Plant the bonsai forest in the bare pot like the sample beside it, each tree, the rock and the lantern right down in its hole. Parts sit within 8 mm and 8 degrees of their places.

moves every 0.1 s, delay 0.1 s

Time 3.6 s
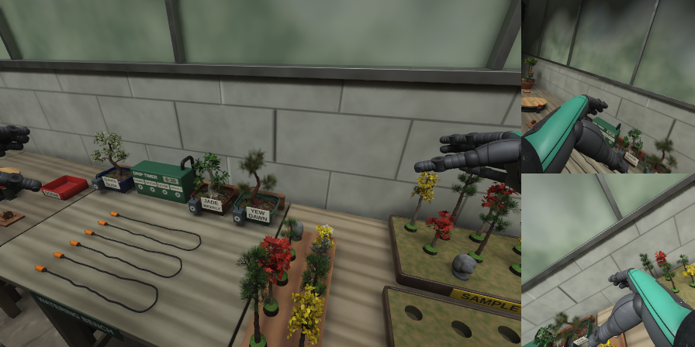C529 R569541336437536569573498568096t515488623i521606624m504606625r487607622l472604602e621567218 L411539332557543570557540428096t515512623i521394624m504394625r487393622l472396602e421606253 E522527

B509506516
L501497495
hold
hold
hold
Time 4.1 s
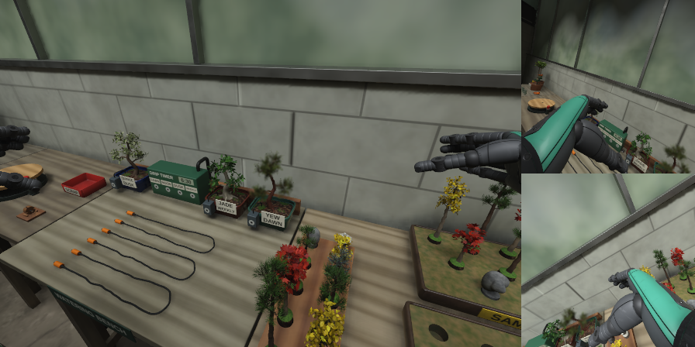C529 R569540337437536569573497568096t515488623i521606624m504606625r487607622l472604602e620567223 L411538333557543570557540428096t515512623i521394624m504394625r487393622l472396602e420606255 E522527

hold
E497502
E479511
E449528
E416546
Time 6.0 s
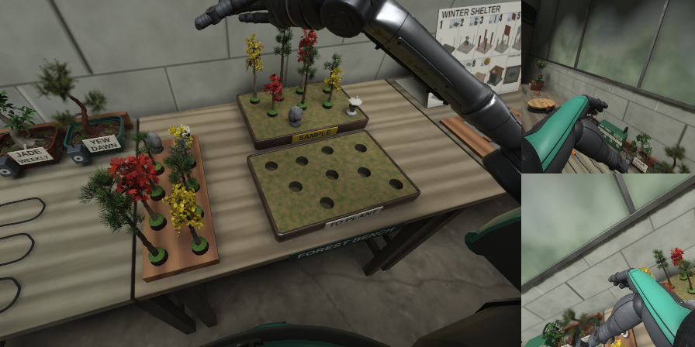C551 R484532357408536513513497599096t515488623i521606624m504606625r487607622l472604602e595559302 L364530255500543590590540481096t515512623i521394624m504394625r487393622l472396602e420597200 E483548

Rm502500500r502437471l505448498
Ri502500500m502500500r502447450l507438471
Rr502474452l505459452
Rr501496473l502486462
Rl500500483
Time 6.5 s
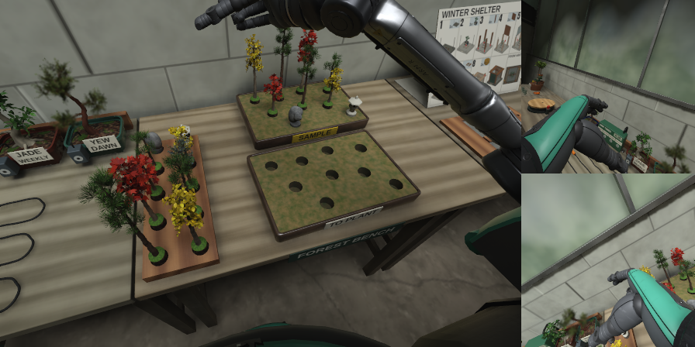C551 R484532357408536513513498599096t515488623i524605624m506606625r489540576l479538578e595559302 L364530255500543590590540481096t515512623i521394624m504394625r487393622l472396602e420597200 E483548

hold
Rr500500499l500501498
R498500498499499501500r500500499l501501499
R495500495497497503500l501501499
R491499491495495505500
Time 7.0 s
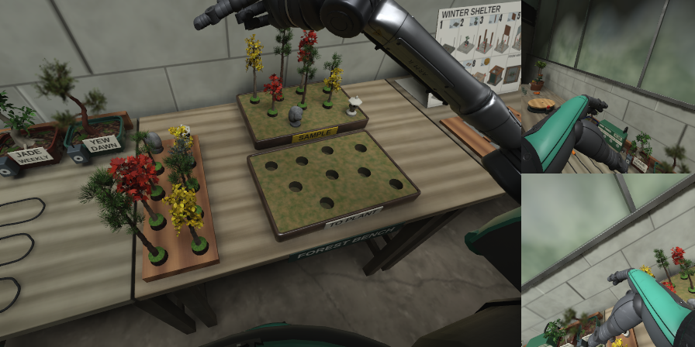C551 R483532357407535512512499599096t515488623i524605624m506606625r490540567l479539560e595559302 L364530255500543590590540481096t515512623i521394624m504394625r487393622l472396602e420597200 E483548

R488498487492494507500e499499501
R486497484490492508500e499497502
R484496480488490510500e498499502
R482495477485489513500e497501502
R481491474482488514500e496500503
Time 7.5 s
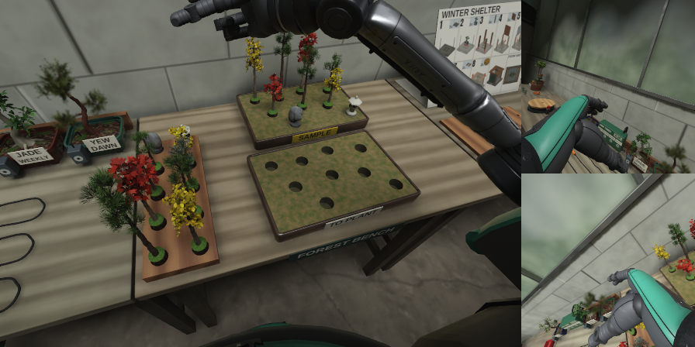C551 R476530347402520492496518598096t515488623i524605624m506606625r490540566l479539560e594559303 L364530255500543590590540481096t515512623i521394624m504394625r487393622l472396602e420597200 E483548

R481488471479487516500e495500503
R481485469477486517500e495500503
R483481469474485518500e495500503
R486477471471485519500e495500503
R489474473468485520500e494501503
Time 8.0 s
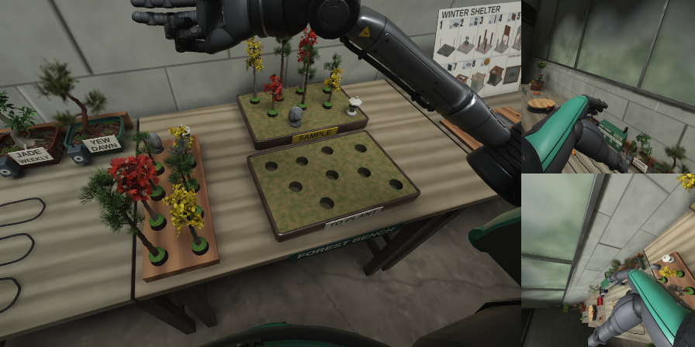C551 R467522332406486469466548581096t515488623i524605624m506606625r490540566l479539560e591559304 L364530255500543590590540481096t515512623i521394624m504394625r487393622l472396602e420597200 E483548

R492472476466485520500e494501504
R495470481463485519500e493501504
R497469487460485518500e492501504
R498470493458486518500e492500504
R499474500456486517500e492501504
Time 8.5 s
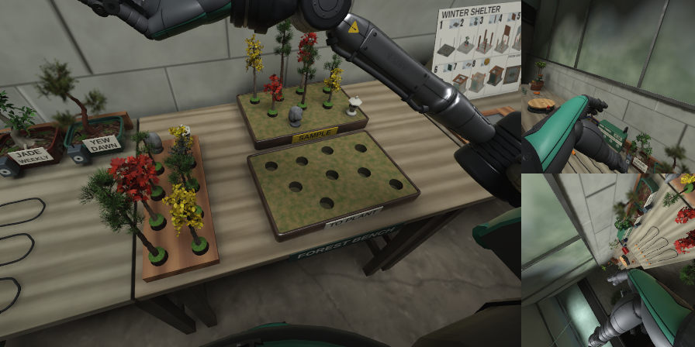C551 R464505320429434474429566525096t515488623i524605624m506606625r490540566l479539560e588559306 L364530255500543590590540481096t515512623i521394624m504394625r487393622l472396602e420597200 E483548

R499478507454487515500e491502504
R498484513453488513500e491502504
R497491518452488512500e491501504
R495495523451490511500
R494497529451494510500
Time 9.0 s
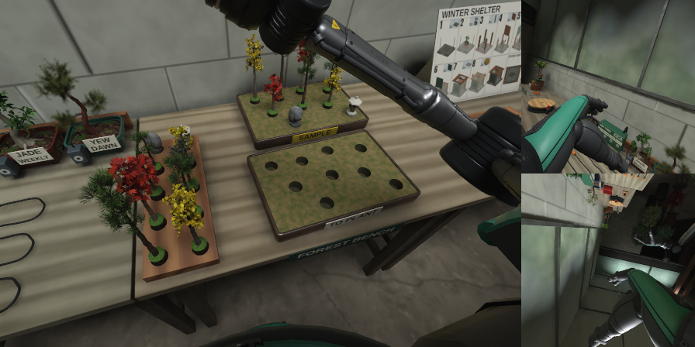C551 R463493329451421536417530453096t515488623i524605624m506606625r490540566l479539560e583559309 L364530255500543590590540481096t515512623i521394624m504394625r487393622l472396602e420597200 E483548

R494500533452499509500
R492508533453503506500
R490518529455504502500e486489509
R489528521456504498500e485491508
R489536511458503494500e486490508
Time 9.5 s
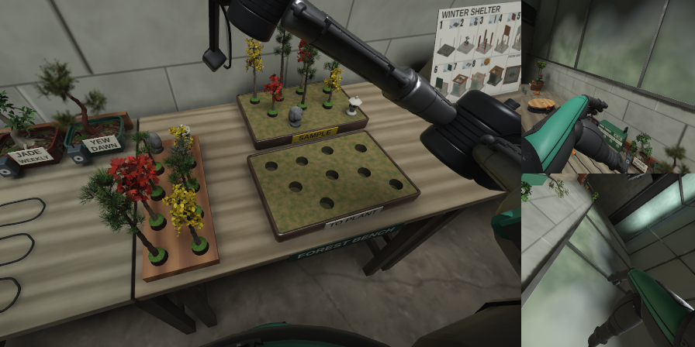C551 R459500347458473587416476452096t515488623i524605624m506606625r490540566l479539560e576556313 L364530255500543590590540481096t515512623i521394624m504394625r487393622l472396602e420597200 E483548

R490540502461503491500
R491541494464503489500
R494541487467503487500
R498540481470502486500
R501536477473501485500
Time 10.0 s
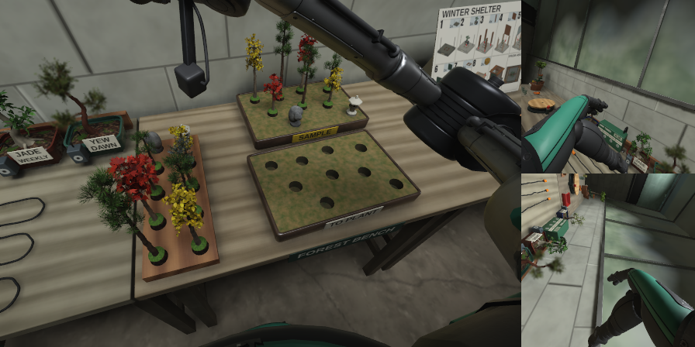C551 R454522347465536586408468476096t515488623i524605624m506606625r490540566l479539560e568550317 L364529254500543590590540481096t515512623i521394624m504394625r487393622l472396602e420597200 E483548

R504532476477501485500e491489504
R507527476480501486500e493489503
R508522477483500486500e493491503
R508518479486500487500e492493502
R508514483489500489500e494495502
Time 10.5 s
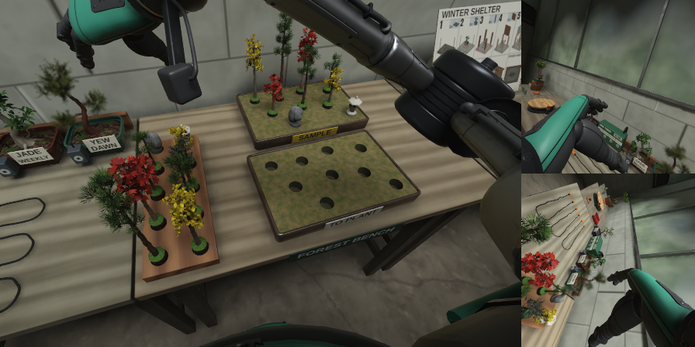C551 R458542332484577562401489488096t515488623i524605624m506606625r490540566l479539560e564545318 L364529255500543590590540481096t515512623i521394624m504394625r487393622l472396602e420597200 E483548

R507510486492500492500e496495501
R506508490494500494500
R503502494497500497500
R501501498
hold
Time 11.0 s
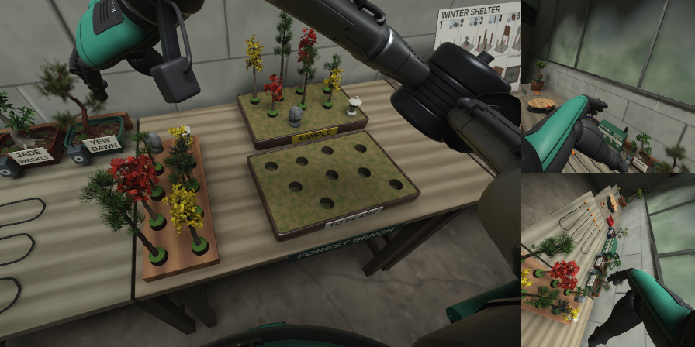C551 R461547326493585553401499489096t515488623i524605624m506606625r490540566l479539560e562544319 L364530255500543590590540481096t515512623i521394624m504394625r487393622l472396602e420597200 E483548

hold
R499499492t500502500i500496501m500498500
R497498483t500507501i500490501m500493500
R494498473500500499500t500512501i500486501m500488500
R491499465t500514501i500488500m500488500
R490501457t500512500i500489500m500488500
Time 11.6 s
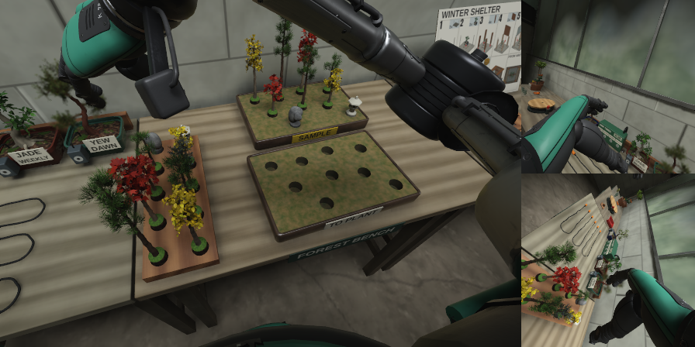C551 R460546319494585553401500489087t515495624i524595626m506599625r490540566l479539560e559543319 L364530255500543590590540481096t515512623i521394624m504394625r487393622l472396602e420597200 E483548

R490502453t500511500i500496500m500488500
R490504453t500506500i500496500m500495500
R490506455t500505500i500496500m500495500
R492507461t500505500i500498500m500498500l500500499e476492498
R493508469t501516499i499493500m500492499r500500497l500500498e485483500
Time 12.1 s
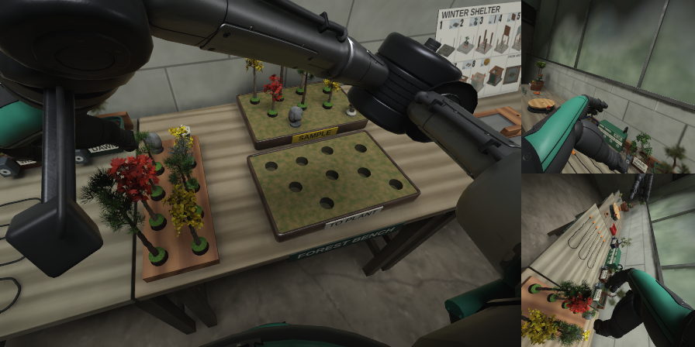C551 R455549295494585553401500489060t515510624i524584626m506585625r490540566l479539560e544541319 L364530255500543590590540481096t515512623i521394624m504394625r487393622l472396602e420597200 E483548

R495510481t500502500i500498500m500498500r500500499l500499500e492487500
R498511492t500496500i500500499r500500501
R499507498l500500501
R500502500499500501500i500502500m500501500r500500501
hold
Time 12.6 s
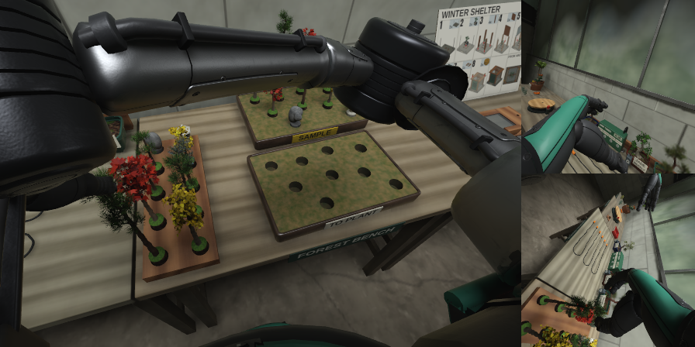C551 R453553286494585553401500489054t515513624i524582625m506582625r490540566l479539560e540537319 L364530255500543590590540481096t515512623i521394624m504394625r487393622l472396602e420597200 E483548

hold
hold
R499507505
R498514510
R498519513501500500500
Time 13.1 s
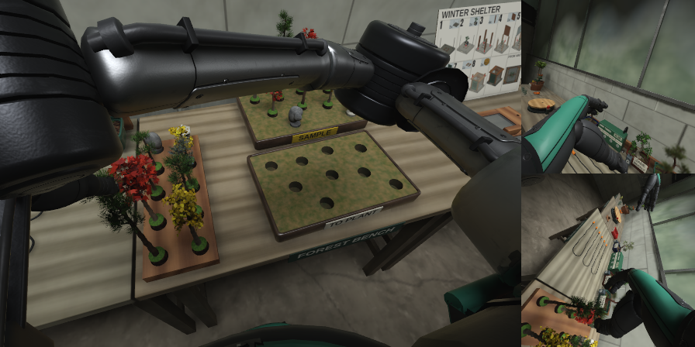C551 R453555287494585552401500489056t515511624i524583625m506582625r490540566l479539560e541538319 L364530255500543590590540481096t515512623i521394624m504394625r487393622l472396602e420597200 E483548

R498521513t500502500i500497500m500498500
R499519511t500505500i500498500r500500499
R499514508t500502500i500498500r500500499
R500507504r500501500
R500501502r500500501
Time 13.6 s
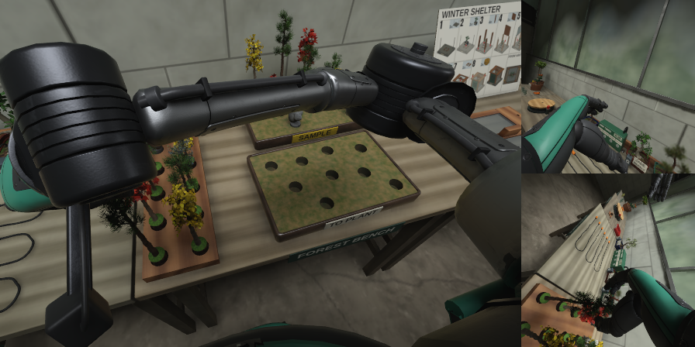C551 R452564293494585553401500489051t515514624i524581625m506580625r490540566l479539560e546543319 L364530255500543590590540481096t515512623i521394624m504394625r487393622l472396602e420597200 E483548

R500500500
Rt500502500i500497500m500497500
Rt500505500i500495500m500495500
Ri500495500m500495500
Rt500504500i500495500m500495500
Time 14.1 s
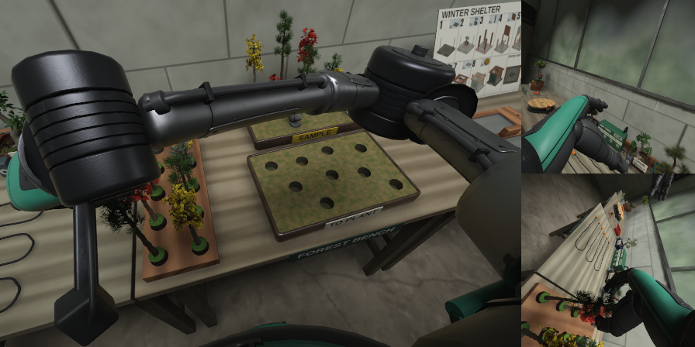C551 R452565293494584553401500489045t515517624i524577625m506577625r490540567l479539560e546543319 L364530255500543590590540481096t515512623i521394624m504394625r487393622l472396602e420597200 E483548

Rt500504500i500495500m500495500
Rt500504500i500495500m500495500
Rt500504500i500495500m500495500
Rt500499500i500499500m500495500
Rm500495500
